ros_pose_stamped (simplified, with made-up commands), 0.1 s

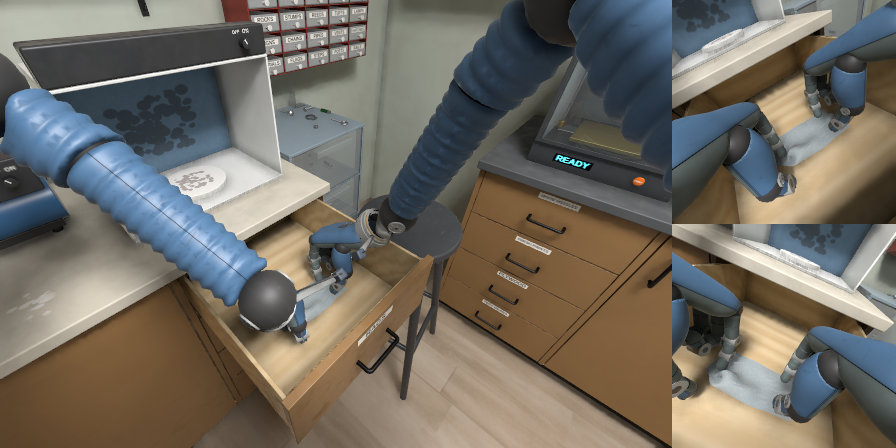R 628 11 685, -13 12 -98, 71 70 -1, 15, tips 26 46 198, 29 104 199, 11 70 118, -19 65 104. L 493 92 688, 0 -21 -98, -82 -57 12, 24, tips 26 -39 198, 28 -108 199, 11 -70 119, -18 -65 106. Camera 105 -1 1324, 77 -2 -64, -2 -100 0
right_pose: {position: {x: 0.6278, y: 0.0111, z: 0.6847}, orientation: {x: -0.384, y: -0.919, z: -0.031, w: 0.084}}
right_gripper: {position: 0.0152}
right_thumb: {thumb_x: 0.0264, thumb_y: 0.0460, thumb_z: 0.1975}
right_index: {index_x: 0.0287, index_y: 0.1039, index_z: 0.1995}
right_middle: {middle_x: 0.0112, middle_y: 0.0702, middle_z: 0.1177}
right_ring: {ring_x: -0.0186, ring_y: 0.0649, ring_z: 0.1044}
left_pose: {position: {x: 0.4929, y: 0.0921, z: 0.6885}, orientation: {x: 0.883, y: -0.457, z: 0.048, w: 0.092}}
left_gripper: {position: 0.0240}
left_thumb: {thumb_x: 0.0262, thumb_y: -0.0395, thumb_z: 0.1975}
left_index: {index_x: 0.0276, index_y: -0.1084, index_z: 0.1993}
left_middle: {middle_x: 0.0110, middle_y: -0.0703, middle_z: 0.1191}
left_ring: {ring_x: -0.0185, ring_y: -0.0649, ring_z: 0.1061}

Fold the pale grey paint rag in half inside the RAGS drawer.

right_pose: {position: {x: 0.6276, y: 0.0112, z: 0.6833}, orientation: {x: -0.384, y: -0.919, z: -0.030, w: 0.084}}
right_gripper: {position: 0.0158}
right_thumb: {thumb_x: 0.0259, thumb_y: 0.0456, thumb_z: 0.1976}
right_index: {index_x: 0.0284, index_y: 0.1049, index_z: 0.1997}
right_middle: {middle_x: 0.0111, middle_y: 0.0695, middle_z: 0.1170}
right_ring: {ring_x: -0.0186, ring_y: 0.0649, ring_z: 0.1038}
left_pose: {position: {x: 0.4948, y: 0.1004, z: 0.6861}, orientation: {x: 0.884, y: -0.456, z: 0.046, w: 0.094}}
left_gripper: {position: 0.0249}
left_thumb: {thumb_x: 0.0261, thumb_y: -0.0397, thumb_z: 0.1975}
left_index: {index_x: 0.0267, index_y: -0.1104, index_z: 0.1997}
left_middle: {middle_x: 0.0109, middle_y: -0.0703, middle_z: 0.1193}
left_ring: {ring_x: -0.0185, ring_y: -0.0650, ring_z: 0.1060}
